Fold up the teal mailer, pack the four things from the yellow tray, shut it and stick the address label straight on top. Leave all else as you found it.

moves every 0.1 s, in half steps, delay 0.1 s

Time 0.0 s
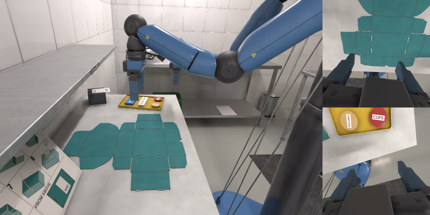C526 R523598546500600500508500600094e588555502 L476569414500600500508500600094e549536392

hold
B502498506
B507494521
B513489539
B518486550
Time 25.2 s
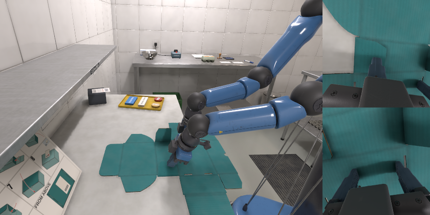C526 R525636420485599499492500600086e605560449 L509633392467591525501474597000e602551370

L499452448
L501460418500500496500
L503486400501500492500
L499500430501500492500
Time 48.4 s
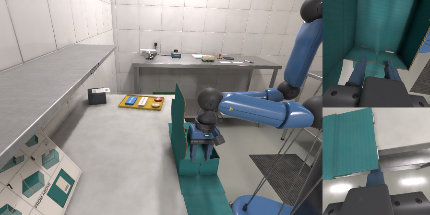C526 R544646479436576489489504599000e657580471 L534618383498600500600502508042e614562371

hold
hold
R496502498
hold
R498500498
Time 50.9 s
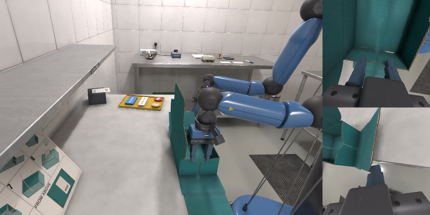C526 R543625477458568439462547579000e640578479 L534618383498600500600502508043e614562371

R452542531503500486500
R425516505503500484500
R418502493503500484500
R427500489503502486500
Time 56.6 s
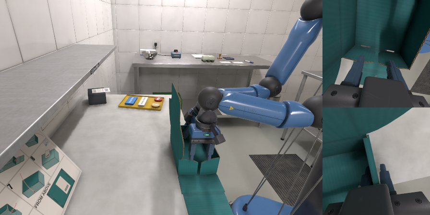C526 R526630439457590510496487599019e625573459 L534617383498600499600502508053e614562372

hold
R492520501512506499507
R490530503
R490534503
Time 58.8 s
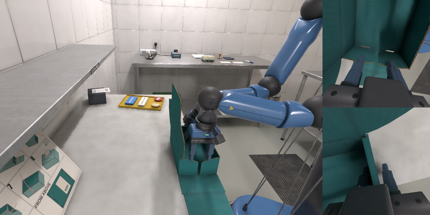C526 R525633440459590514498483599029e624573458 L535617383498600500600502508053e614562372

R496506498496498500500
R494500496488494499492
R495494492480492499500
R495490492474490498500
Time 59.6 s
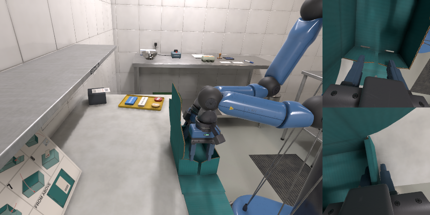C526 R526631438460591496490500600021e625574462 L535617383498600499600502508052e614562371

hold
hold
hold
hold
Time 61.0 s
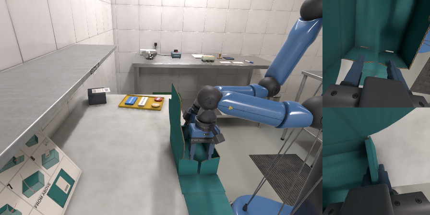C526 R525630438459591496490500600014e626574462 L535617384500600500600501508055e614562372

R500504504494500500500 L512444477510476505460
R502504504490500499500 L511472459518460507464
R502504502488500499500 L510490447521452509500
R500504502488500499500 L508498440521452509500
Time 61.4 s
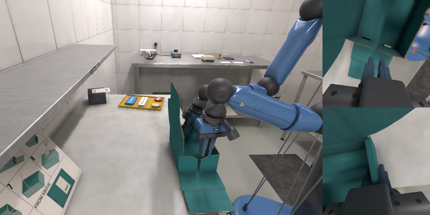C526 R525630439460591491490505599014e626574463 L537608378494599509596503529005e618565368

R500504502488500499500 L508500440521452509500
R500504502488500499500 L508500442522452507500
L508500442522452507500
L508500440519450509500
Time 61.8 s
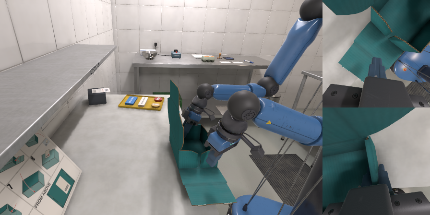C526 R525630439461590484490513599014e626574464 L539607364482596521578501563000e626570360

L508500442519450509500
L506504442522454507500
L504518442528458504500
L500530442534462498500
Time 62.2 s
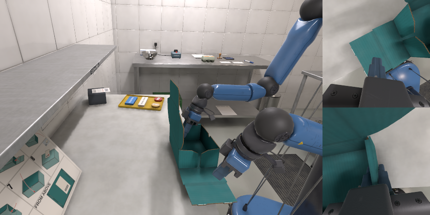C526 R525630439461590484490513599014e626574465 L541608351467590527550492586000e634574356

L496542444539466493500
L492550445541470491500
L489554451543472491500
L486554465539472493500
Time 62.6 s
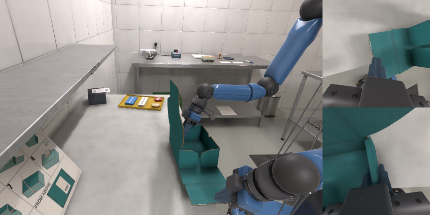C526 R525630439461590484490513599014e626574465 L540618339463581545526462589000e634572348

L476566496522482495500
L468572526
L478546525500500500500
hold
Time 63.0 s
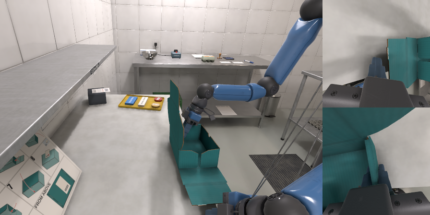C526 R525630439461590484490513599014e626574465 L535632339460575553515448584000e628568343

hold
hold
hold
hold
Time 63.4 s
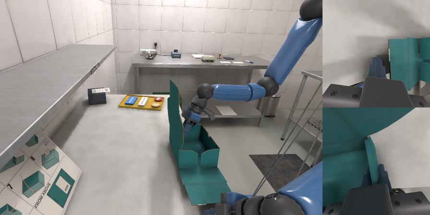C526 R525630439460590484490513599014e626574465 L534632340460575553515449585000e627568343

hold
L502498502
hold
hold
hold
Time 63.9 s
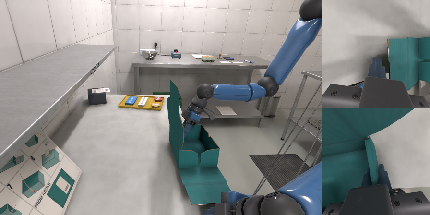C526 R525630439460590484490513599014e626574465 L535632340460575553515449585000e627568343

R502504500502500500500 L497500518
R502504498506500500500 L496492534500500500520
R502504498510500501500 L497456542498500500500
R502504494512500501500 L497420548496500498540
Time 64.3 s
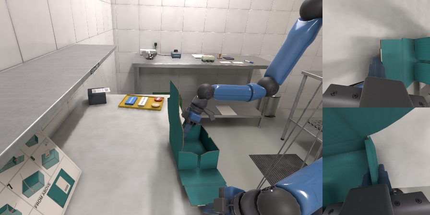C526 R525630439460591488490509599014e626574464 L534630344460575552515449585000e628569345

R501504490510500501500 L496410560494498498500
R501506492508500501500 L494416566492496497537
R500510496 L493434568488496497500
R500514496 L491452570486494497500
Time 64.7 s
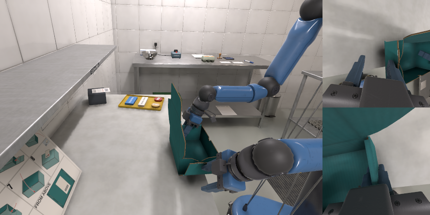C526 R525630438459591496489500599014e626574462 L533611357460579546512454588057e632572352

L493472568484492499500
L492488568482492499500
L491502576478492497500
L491516580476490496500
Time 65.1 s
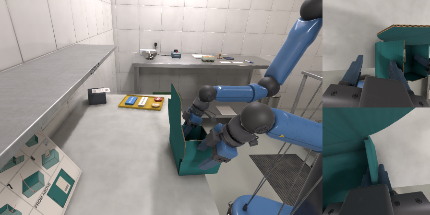C526 R525630438459591496489500599014e625574462 L532606372459585533506467594058e633573359

L489530571478490499500
L488542557480492499500
L490542535482492499500
R502514498 L495540516482492499500
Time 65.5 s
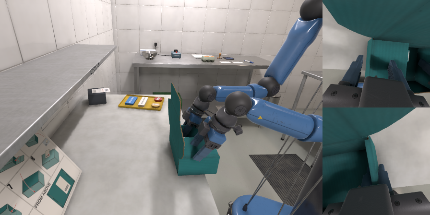C526 R525630438459591496490500599014e625574462 L530613386458590514498483599058e633573367

L498536498482492497500
L499532488482492497500
L499524484486494499500
L499520484488494499496
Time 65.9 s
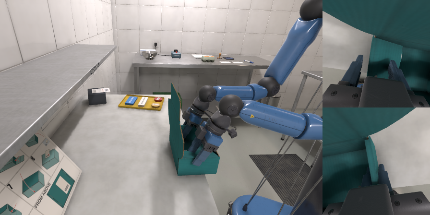C526 R525630438459591496490500600014e625574462 L530619386459591500492497600059e632573370

L501528486484492497500
L503538488478490497500
L505546490476490498500
L505546490478490499500
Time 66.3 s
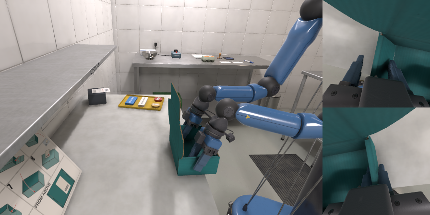C526 R525630438459591496490500600014e625574462 L531626383461591485486510599055e631572372

L504528494486494497500
hold
hold
hold
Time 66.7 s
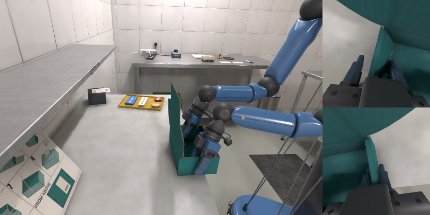C526 R525630438460591496490500599014e625574462 L531630383462589477482518597055e630571374

hold
hold
L500504498498500500460
L500504498498500500460
L500504496500500498460
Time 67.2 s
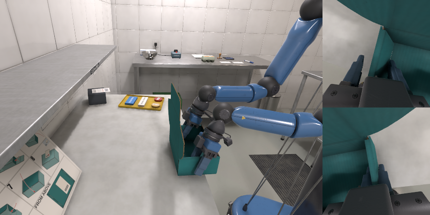C526 R525630438460591496490500599014e625574462 L531630383461589476482518597055e630571375

L498504496
L499502492498500500460
L500506496496500498490
L498506502492498497490
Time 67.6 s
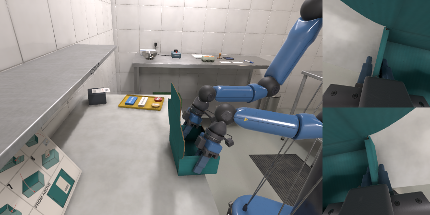C526 R525630438459591496490500599014e625574462 L532630382461590480484515598020e631572374

R502514498 L496506500492496497490
L496502502492496497476
hold
L498504502
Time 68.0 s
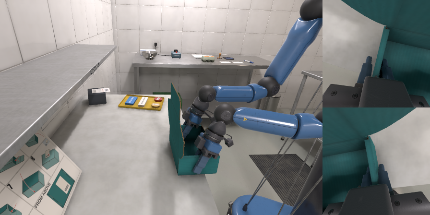C526 R525630438459591496490500599014e625574462 L532630382461590479484516597021e631572374

hold
hold
L494514500492494497497
L494524502
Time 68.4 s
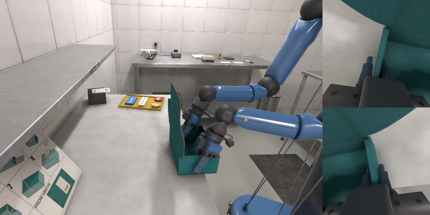C526 R525630438459591496490500599014e625574462 L532630382461590481485514598019e631572373

L494532502
L494540502
L494544502492494497497
L494546504
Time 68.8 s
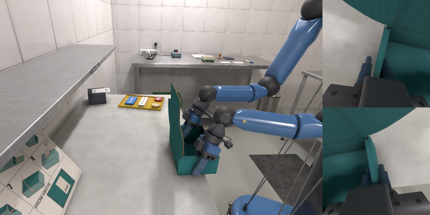C526 R525630438459591496490500600014e625574462 L531633382461590480484515598023e630571374

L494542504
L494536502492496499507
L498520502
L500504502
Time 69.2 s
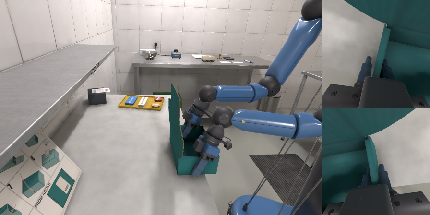C526 R525630439459591497491500600014e625574462 L531633382462590480485516598023e628570374

L500500504494494502500
hold
hold
hold
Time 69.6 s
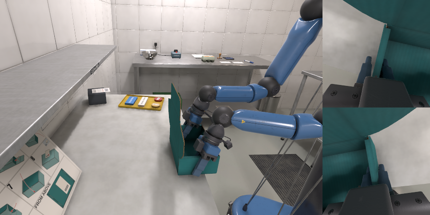C526 R525630439459591496490500599014e626574462 L531633382463590479484516597023e629571374

L496502506494496502510
L496502504494496502505
hold
L496502504
L496504502496498502500
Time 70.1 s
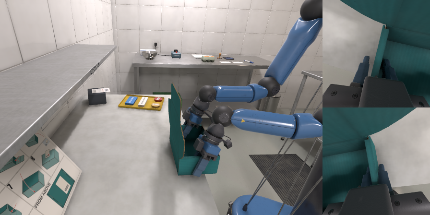C526 R525630439459591496490500599014e625574462 L531633383463590478483517597030e629571374

hold
L498504504500500502500
L498500506506502500500
L499494508512504501491
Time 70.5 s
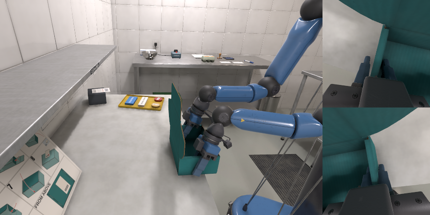C526 R525630439459591496490500599014e625574462 L531633382462590477483518597029e629571375

L499488508520510503500
L497484510526512504500
L496488506520508503500
hold
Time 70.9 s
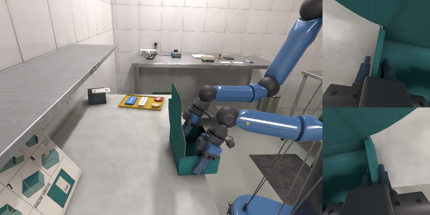C526 R525630438459591496490500599014e626574462 L531631384460591492489504599028e633573372

hold
L498502500500500500480
hold
hold
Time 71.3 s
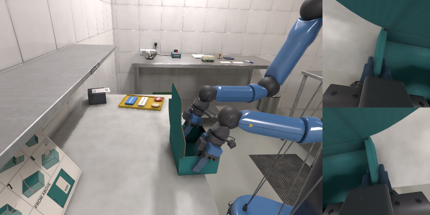C526 R525630438459591496490500599014e626574462 L531630384459591496490500600014e633573371

hold
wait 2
R498476500 L500468506
R496440504 L500434506500500500500
R494420504 L498418506
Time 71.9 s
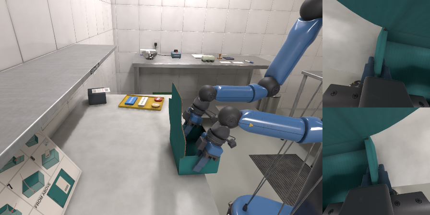C526 R525629439460591496490500599014e626574462 L531628384459591495490501599013e634573371

R500420500 L502420502
R516422499502506500500 L508422501500506500500
R526430500502510500500 L512430499500510500500
R520460499 L508458501
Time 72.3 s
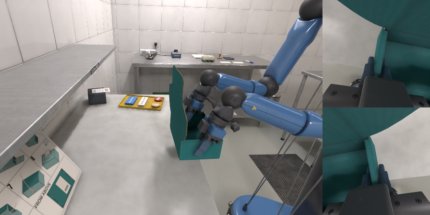C526 R526611439459591496491500600014e625574462 L532610384459591495491501600013e632573371

hold
R500500500 L500498502
R498500500
L500500502502502500500
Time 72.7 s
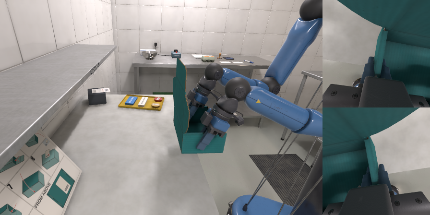C526 R528606439459591497494500600014e626574462 L533605384459591496494501600013e632573371

B503496501
L502498500 B507489501
B513480502
B518473503
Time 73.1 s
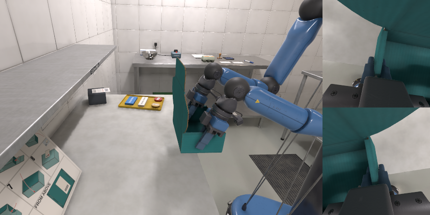C526 R527606440459591498493500600014e625574464 L532605385459591497494500600013e631573373

B522466504
B526461505
B529457506
B531454506
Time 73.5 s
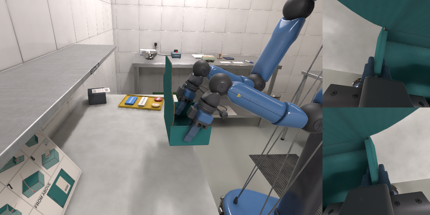C526 R516606452459591497492500600014e613574476 L521605398459591496492501600013e621573385

B533451506
B534449507
B533450507
B532451506
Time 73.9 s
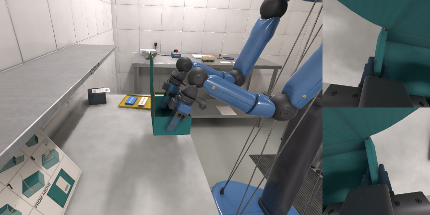C526 R498606469459591496490500600014e595574495 L505605414459591495490501600013e605573404

B531453505
B529457505
B525463505
B521468505
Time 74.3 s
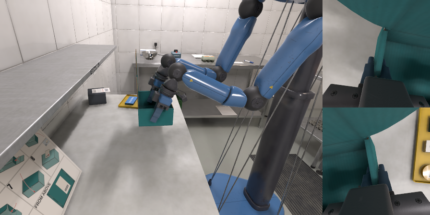C526 R481606486460591495488500599014e578574513 L488605431459591494489501599013e589573423

B517474504
B512482502
B507490501
hold
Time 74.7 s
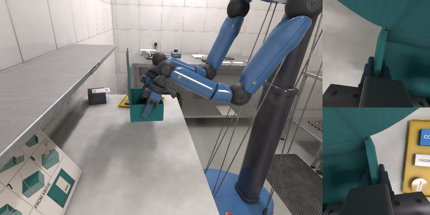C526 R471607495460591494487500599014e568574523 L479605440460591494487501599013e580573433

hold
hold
hold
hold
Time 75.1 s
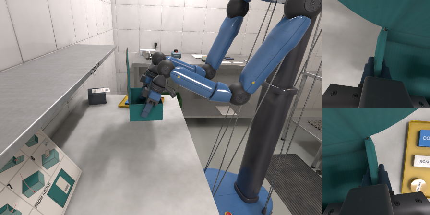C526 R471606494459591495487500599014e567574524 L479605440459591494487501599013e579573433

hold
R519524521500506500500 L510522519500506500500
R540546534500510500500 L520546531500510500500
R533562525500508500500 L517562522500508500500
